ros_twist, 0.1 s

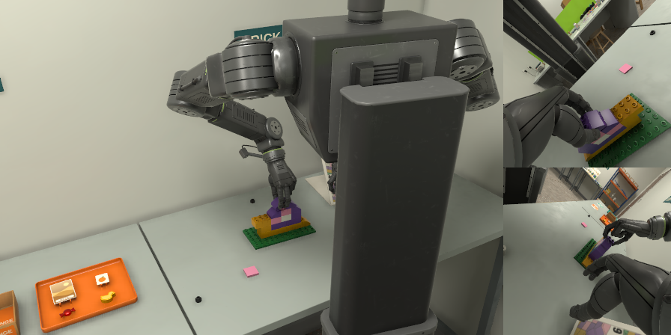R 381 -140 92, 0 0 -100, -22 97 0, 54, tips 12 6 104, 20 73 106, 5 73 105, -8 34 56, -18 33 50. L 348 75 104, 1 -1 -100, 99 17 1, 26, tips 13 -20 104, 19 -58 105, 5 -58 105, -9 -36 47, -18 -35 42. Base. Camera -761 405 817, 86 -20 -46, -24 -97 -3

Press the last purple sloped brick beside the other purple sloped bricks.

right_twist: {linear: {x: 0.000, y: 0.000, z: 0.000}, angular: {x: 0.00, y: 0.00, z: 0.00}}
right_gripper: {position: 0.054}
right_thumb: {thumb_x: 0.000, thumb_y: 0.000, thumb_z: 0.000}
right_index: {index_x: 0.000, index_y: 0.000, index_z: 0.000}
right_middle: {middle_x: 0.000, middle_y: 0.000, middle_z: 0.000}
right_ring: {ring_x: 0.000, ring_y: 0.000, ring_z: 0.000}
right_little: {little_x: 0.000, little_y: 0.000, little_z: 0.000}
left_twist: {linear: {x: 0.009, y: -0.002, z: -0.003}, angular: {x: 0.00, y: 0.00, z: 0.00}}
left_gripper: {position: 0.011}
left_thumb: {thumb_x: 0.000, thumb_y: 0.000, thumb_z: 0.000}
left_index: {index_x: 0.000, index_y: 0.000, index_z: 0.000}
left_middle: {middle_x: 0.000, middle_y: 0.000, middle_z: 0.000}
left_ring: {ring_x: 0.000, ring_y: 0.000, ring_z: 0.000}
left_little: {little_x: 0.000, little_y: 0.000, little_z: 0.000}
cmd_vel: {linear: {x: 0.000, y: 0.000}, angular: {z: 0.00}}
